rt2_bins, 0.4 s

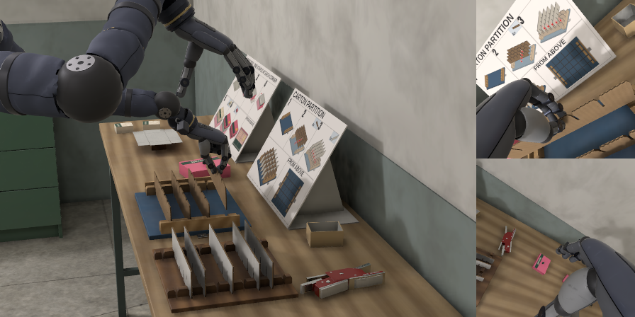R 558 -69 463, 0 0 -100, 100 0 0, 96, tips 15 -12 123, 21 106 124, 4 106 125, -13 107 122, -28 104 102. L 581 514 116, 10 12 -99, -97 -19 -13, 0, tips 15 -41 125, 25 -53 125, 6 -54 125, -10 -43 56, -22 -42 50. Base. Camera 509 -1454 789, 6 95 -31, 100 -7 -1

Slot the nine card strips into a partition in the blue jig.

0 128 128 128 128 128 128 0 128 128 128 128 128 128 128 128 128 128 128 128 128 128 128 129 128 114 128 133 132 255 128 128 128 128 128 128 128 128 128 128 128 128 128 128 128 128 128 128
